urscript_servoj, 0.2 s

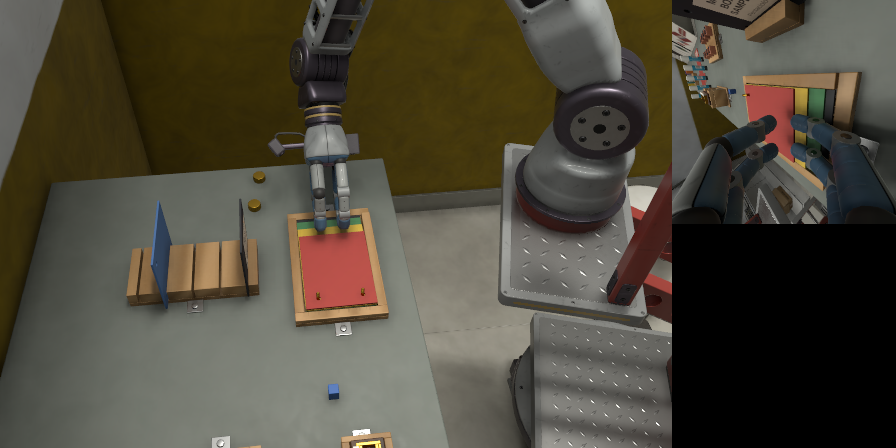R joints 5 34 128 56 58 21, 655 143 903, -22 72 -66, 19 -63 -76, 15, tips 18 -15 147, 18 15 147, -18 15 147, -18 -15 147. Torso joints 401. Base. Camera 518 815 1660, 13 -66 -74, -98 -19 0
servoj([0.0886, 0.5885, 2.2272, 0.9696, 1.0130, 0.3584])
rq_move(225)
set_thumb([0.018, -0.015, 0.147])
set_index([0.018, 0.015, 0.147])
set_middle([-0.018, 0.015, 0.147])
set_ring([-0.018, -0.015, 0.147])
set_torso([0.401])
set_base([0.000, 0.000, 0.0000])

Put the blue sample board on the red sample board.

servoj([0.0927, 0.5859, 2.2242, 0.9633, 1.0171, 0.3629])
rq_move(223)
set_thumb([0.018, -0.016, 0.146])
set_index([0.018, 0.017, 0.147])
set_middle([-0.018, 0.017, 0.146])
set_ring([-0.018, -0.016, 0.147])
